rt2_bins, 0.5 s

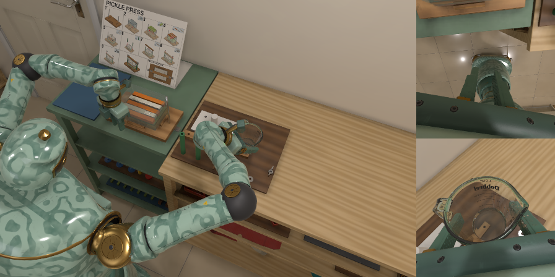R 633 -333 164, 69 -42 -60, -54 -84 -3, 85. L 431 82 185, 0 1 -100, -19 -98 -1, 25. Base. Camera -49 -560 1123, 51 29 -81, 52 -85 2

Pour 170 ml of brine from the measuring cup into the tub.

0 140 32 103 124 129 52 82 128 128 128 128 128 128 197 128 128 128
